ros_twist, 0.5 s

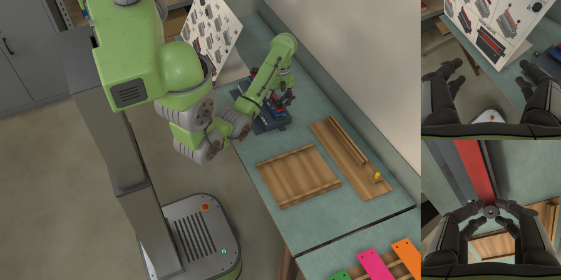R 468 42 959, 0 0 -100, 96 -29 0, 18, tips 18 -18 147, 18 16 146, -18 16 147, -18 -16 147. L 254 306 955, 51 61 -62, 77 -64 0, 101, tips 18 59 146, 18 -58 147, -18 -58 146, -18 59 147. Base. Camera -43 -822 1999, 16 60 -78, 93 -36 -8

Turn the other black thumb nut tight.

right_twist: {linear: {x: 0.000, y: -0.001, z: 0.000}, angular: {x: 0.00, y: 0.01, z: 1.81}}
right_gripper: {position: 0.033}
right_thumb: {thumb_x: 0.000, thumb_y: 0.000, thumb_z: 0.000}
right_index: {index_x: 0.000, index_y: 0.003, index_z: 0.000}
right_middle: {middle_x: 0.000, middle_y: 0.004, middle_z: 0.000}
right_ring: {ring_x: 0.000, ring_y: 0.000, ring_z: 0.000}
left_twist: {linear: {x: 0.000, y: -0.001, z: 0.000}, angular: {x: 0.00, y: 0.00, z: 0.00}}
left_gripper: {position: 0.101}
left_thumb: {thumb_x: 0.000, thumb_y: 0.000, thumb_z: 0.000}
left_index: {index_x: 0.000, index_y: 0.000, index_z: 0.000}
left_middle: {middle_x: 0.000, middle_y: 0.000, middle_z: 0.000}
left_ring: {ring_x: 0.000, ring_y: 0.000, ring_z: 0.000}
cmd_vel: {linear: {x: 0.000, y: 0.000}, angular: {z: 0.000}}
